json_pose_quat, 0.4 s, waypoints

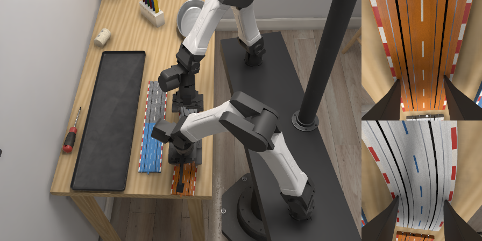R 328 -149 20, 5 36 -93, -99 13 0, 58. L 366 68 20, -5 -35 -93, 98 -17 1, 56. Camera 372 696 1180, -1 -57 -82, -99 12 -8
{"right": {"position": [0.328, -0.149, 0.020], "rotation": [0.138, -0.648, 0.740, 0.121], "gripper": 0.058}, "left": {"position": [0.366, 0.068, 0.020], "rotation": [0.120, 0.753, 0.632, -0.136], "gripper": 0.056}}

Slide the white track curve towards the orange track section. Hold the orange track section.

{"right": {"position": [0.329, -0.147, 0.020], "rotation": [0.136, -0.646, 0.742, 0.116]}}
